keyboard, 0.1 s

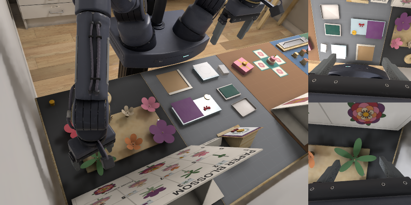R -56 628 271, 0 100 0, -79 0 -61, 93. L 317 369 600, 0 100 0, -88 0 -48, 110. Base. Camera 677, 16 77 62, 98 -20 0

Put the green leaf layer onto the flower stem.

R> f5
